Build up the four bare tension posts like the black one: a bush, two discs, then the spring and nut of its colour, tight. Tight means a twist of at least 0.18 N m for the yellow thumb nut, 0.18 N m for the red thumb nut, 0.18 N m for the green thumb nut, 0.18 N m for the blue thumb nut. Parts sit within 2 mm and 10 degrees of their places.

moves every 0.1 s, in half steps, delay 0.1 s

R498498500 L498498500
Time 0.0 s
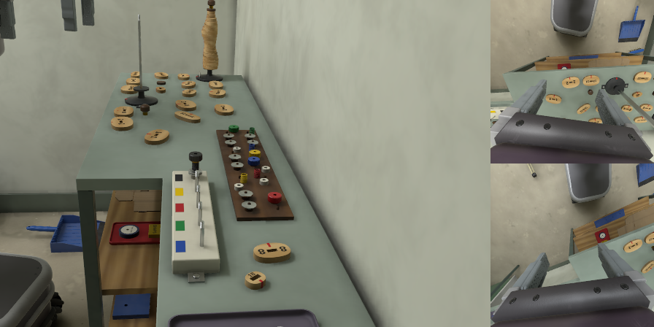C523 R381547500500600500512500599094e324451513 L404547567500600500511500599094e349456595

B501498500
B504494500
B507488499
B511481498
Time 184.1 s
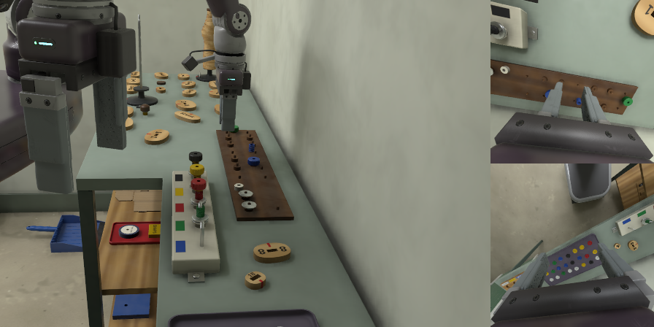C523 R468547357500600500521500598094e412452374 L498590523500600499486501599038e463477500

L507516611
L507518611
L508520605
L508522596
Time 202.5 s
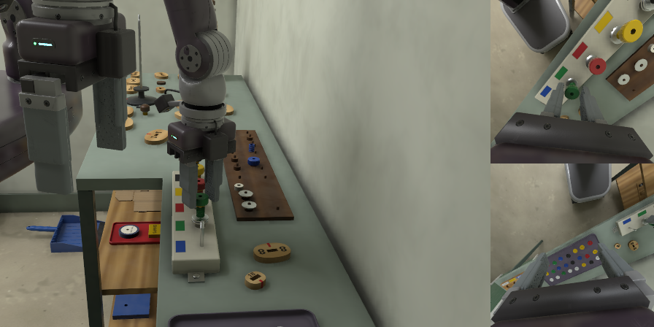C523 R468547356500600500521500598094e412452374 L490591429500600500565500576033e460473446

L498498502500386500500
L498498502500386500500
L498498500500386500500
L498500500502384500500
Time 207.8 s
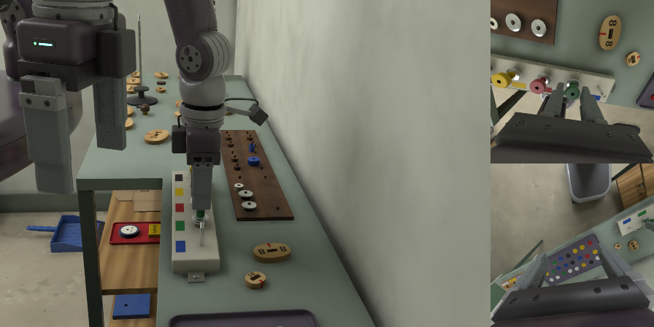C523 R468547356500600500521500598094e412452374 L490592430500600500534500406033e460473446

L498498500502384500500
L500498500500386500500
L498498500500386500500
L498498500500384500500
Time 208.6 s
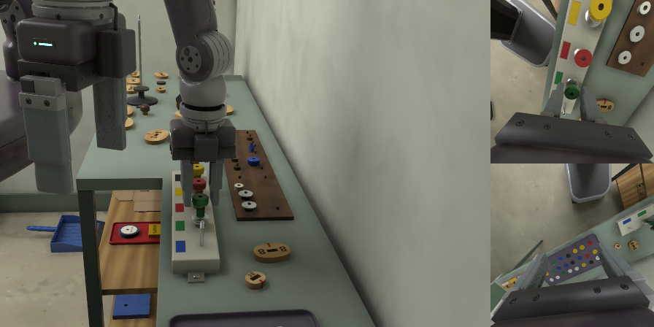C523 R468547356500600500521500598094e412452374 L490592430500600500590500543033e460473446

L498500500500386500500
L498498500500386500500
L500498500500384500500
L498498500500386500500
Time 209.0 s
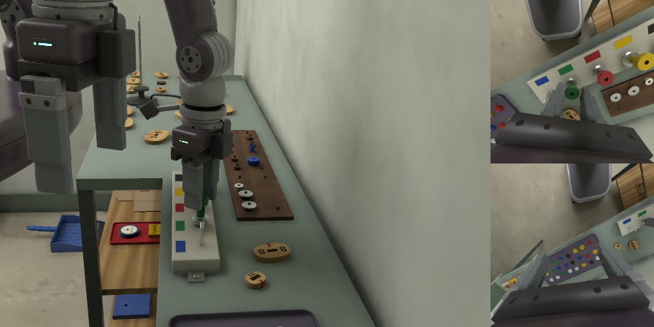C523 R468547356500600500521500598094e412452374 L490592429500600500529500596033e460474446

L498498502500384500500
L498498502502384500500
L498498500502386500500
L498498500500386498500
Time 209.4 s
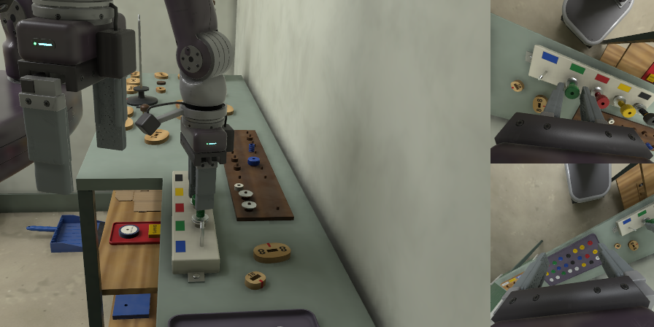C523 R468547356500600500521500598094e412452374 L490592430500600500449500586033e460474446

L498498500500384498500
L498500500500384500500
L498500500500384500500
L498498502500384500500
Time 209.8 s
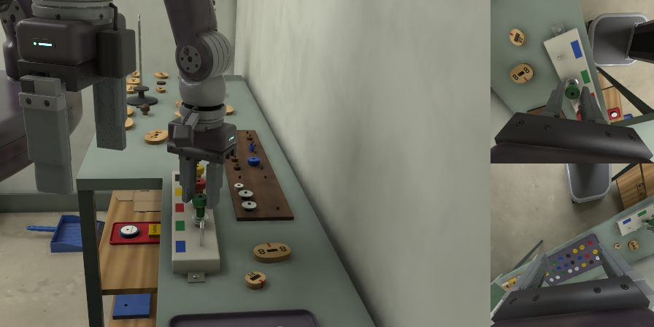C523 R468547356500600500521500598094e412452374 L490592429500600500402500520033e460474446

L498498502500384500500
L498498500502386500500
L498498500502400498488
L498498500500478498500
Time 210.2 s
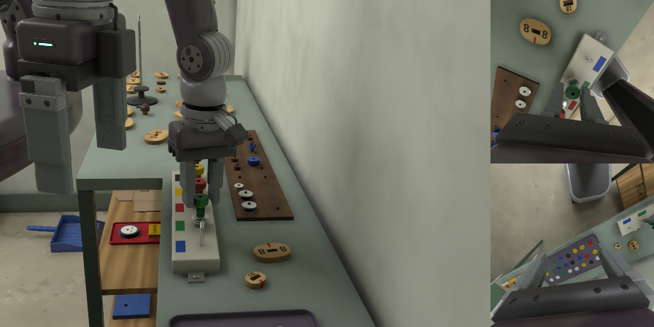C523 R468547356500600500521500598094e412452374 L490592430500600500414500449033e460474446

L500500502500562500500
L500500502500606500500
L500500502500616500494
L500500502498618500500
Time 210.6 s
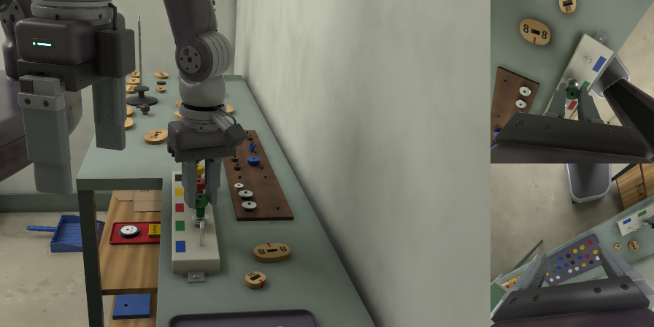C523 R468547356500600500521500598094e412452374 L489592429500600500402500478025e460473446

L500500502498618500500
L500500502500616500500
L500500502500616500500
L500500502500616500500
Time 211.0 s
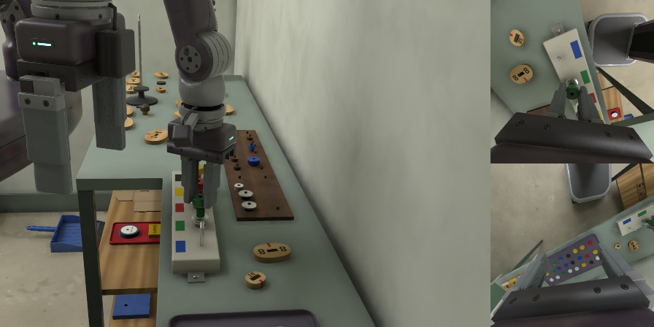C523 R468547356500600500521500598094e412452374 L489592429500600500419500558025e460473446

L500500502500616500500
L500500502500616500500
L500500502500616500500
L500500502500614500500
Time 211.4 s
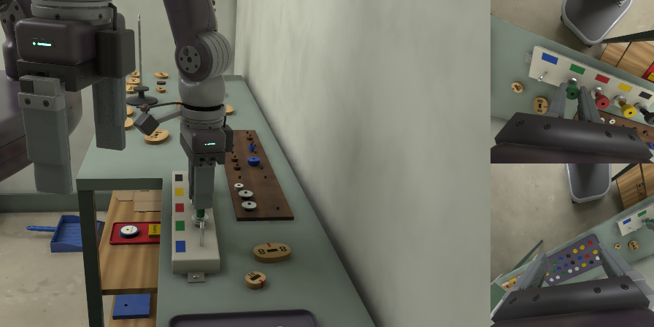C523 R468547356500600500521500598094e412452374 L489592429500600500478500598025e460473446

L500500502500616500500
L500500502500618500500
L500500502500618500500
L500500502500616500500
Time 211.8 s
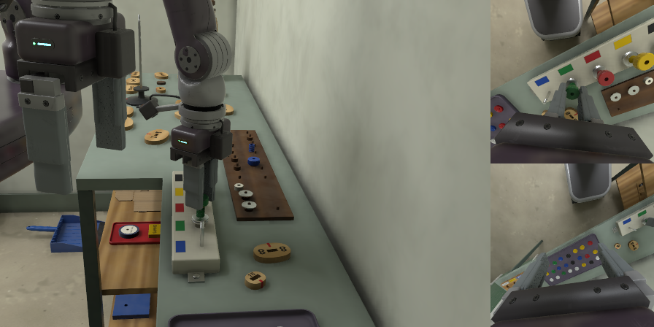C523 R468547356500600500521500598094e412452374 L489592429500600500565500576025e460473446

L500500502500618500500
L500500502500618502500
L500500502500616502500
L500500502498618500500
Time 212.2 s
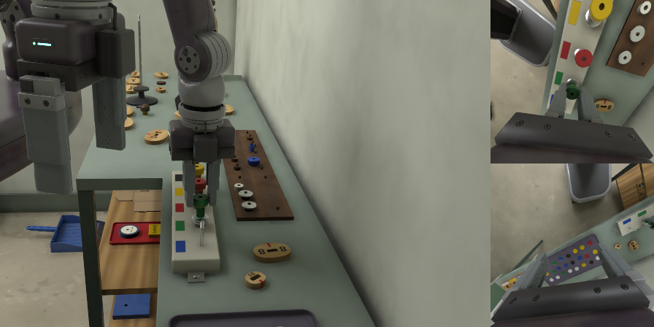C523 R468547356500600500521500598094e412452374 L489592429500600500600500502025e460474446

L500500502498616500500
L500500502500616500500
L500500502500616500500
L500500502500618500500
